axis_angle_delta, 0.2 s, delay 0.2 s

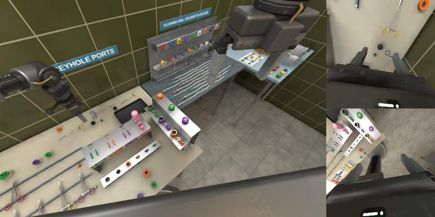R 328 -208 522, 0 0 -100, 0 -100 0, 110. L 589 380 115, 0 0 -100, 82 57 0, 72. Base. Camera 125 -13 700, 61 -9 -79, -14 -99 0

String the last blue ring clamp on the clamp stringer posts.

right position: -0.1 0.2 0.0; rotation: -0.80 -0.60 0.07 0.1
left position: -0.1 0.2 0.0
base: 0.0 0.0 -5.8
